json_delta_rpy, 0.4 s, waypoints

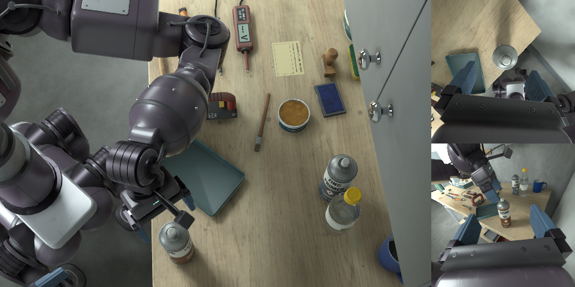R 567 -79 263, 19 98 -7, 98 -19 5, 94. L 571 134 216, 31 -7 -95, -23 -97 0, 94. Camera 858 25 1175, -30 27 -91, 75 66 -5

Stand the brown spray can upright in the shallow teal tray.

{"right": {"position": {"x": 0.2, "y": 0.2, "z": 0.2}}, "left": {"position": {"x": -3.3, "y": -11.8, "z": -5.6}, "rotation": {"roll": -0.1, "pitch": 0.1, "yaw": -0.2}}}
